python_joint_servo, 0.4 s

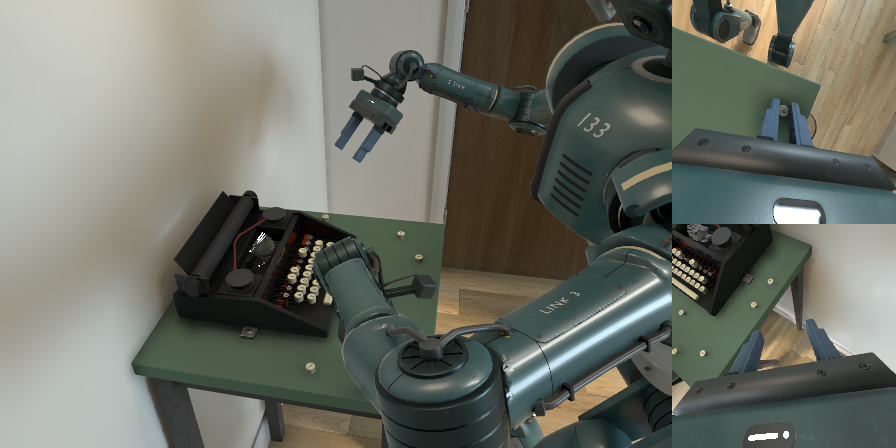R joints 15 54 -1 107 -101 75 -27, 492 -318 901, 49 48 -73, 71 -71 1, 60. L joints 92 48 -111 115 -78 78 -110, 327 186 816, -34 -4 -94, -13 99 0, 14. Torso joints 337. Base. Camera 282 700 1444, 19 -79 -58, -98 -22 -3
right.servo_j([0.266, 0.934, -0.016, 1.874, -1.768, 1.315, -0.478])
right.gripper.move(0.060)
left.servo_j([1.599, 0.846, -1.943, 2.003, -1.361, 1.353, -1.924])
left.gripper.move(0.014)
torso.move(0.337)
base.move(0.000, 0.000, 0.000)

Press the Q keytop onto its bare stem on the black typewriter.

right.servo_j([0.266, 0.934, -0.016, 1.874, -1.768, 1.314, -0.478])
left.servo_j([1.609, 0.847, -1.932, 2.001, -1.349, 1.354, -1.893])
left.gripper.move(0.000)
